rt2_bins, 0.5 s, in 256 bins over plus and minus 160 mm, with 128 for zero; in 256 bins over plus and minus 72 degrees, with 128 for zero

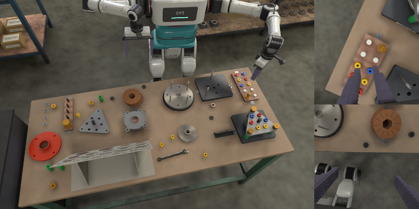R 362 -252 240, 0 0 -100, 0 -100 0, 128. L 496 416 143, -1 -1 -100, 67 -75 0, 28. Base. Camera 1304 -212 1157, -54 4 -84, 6 100 0

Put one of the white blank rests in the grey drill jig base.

0 128 128 128 128 128 128 0 135 142 72 127 128 141 200 128 128 128
